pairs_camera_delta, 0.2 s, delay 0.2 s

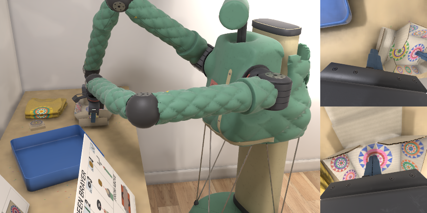R -354 -3 1994, -1 91 41, 99 -5 12, 0. L -317 62 1759, -15 78 60, -12 -62 78, 0. Base. Camera 825, 0 -91 -41

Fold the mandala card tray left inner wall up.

R: position x=+0 y=+5 z=+1 rotation rx=-0.1 ry=+0.1 rz=-0.1 grip=+5 | L: position x=-2 y=+24 z=+17 rotation rx=-8.1 ry=+3.9 rz=-6.7 | base forward=+0 left=+0 turn_left=+0.0
